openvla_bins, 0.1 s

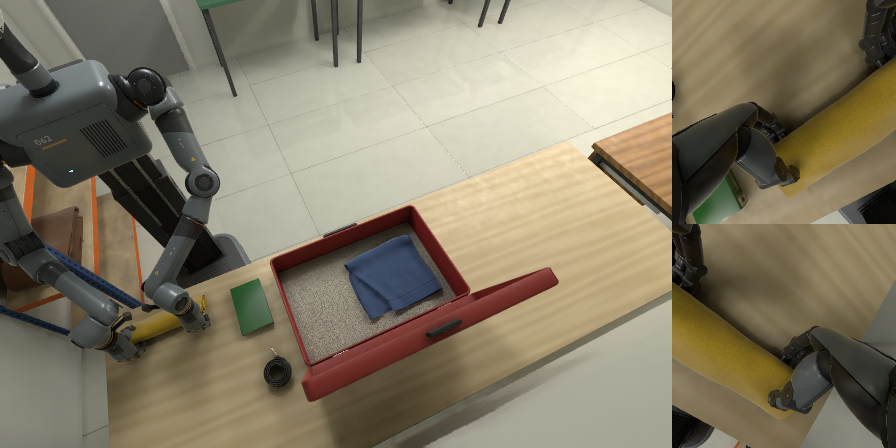R -673 382 1128, -22 -5 97, 35 93 13, 44, tips 17 16 124, 26 77 125, 6 77 125, -15 77 121. L -495 310 1166, -22 -5 97, -34 -93 -12, 42, tips 17 -17 124, 26 -75 125, 6 -76 125, -15 -76 121. Base. Camera 1172, -4 -53 -85

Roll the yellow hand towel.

128 128 127 124 130 127 132 128 128 128 128 129 128 128 129 128 128 129 128 128 128 127 125 129 127 123 128 129 128 128 127 128 128 126 128 128 128 128 128 128 128
